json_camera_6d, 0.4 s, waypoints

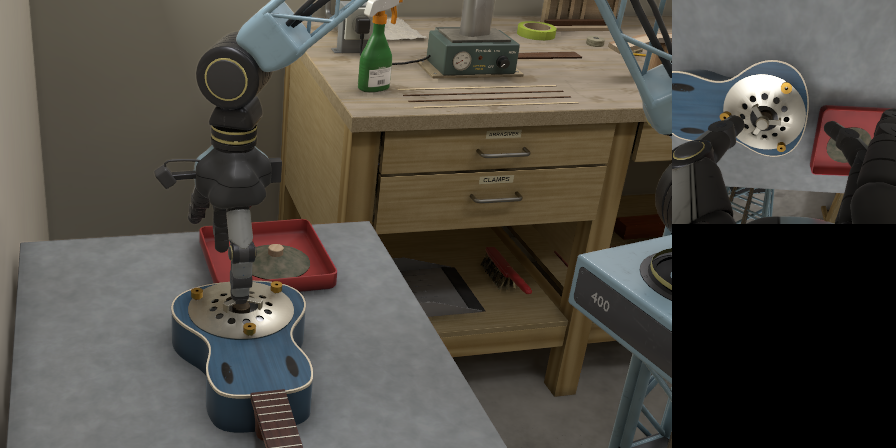R -146 52 1313, -7 89 46, -28 -46 84, 111, tips 0 -67 176, 30 124 158, 0 67 178, -30 121 160. Camera 780, 7 -88 -46
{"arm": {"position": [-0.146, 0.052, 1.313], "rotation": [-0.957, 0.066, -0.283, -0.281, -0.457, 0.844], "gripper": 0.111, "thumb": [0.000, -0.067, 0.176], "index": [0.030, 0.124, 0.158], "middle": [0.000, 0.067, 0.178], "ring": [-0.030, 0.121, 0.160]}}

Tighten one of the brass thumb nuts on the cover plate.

{"arm": {"position": [-0.132, 0.048, 1.315], "rotation": [-0.869, 0.167, -0.466, -0.490, -0.430, 0.759], "gripper": 0.093, "thumb": [0.000, -0.057, 0.176], "index": [0.030, 0.125, 0.157], "middle": [0.000, 0.058, 0.178], "ring": [-0.030, 0.124, 0.157]}}
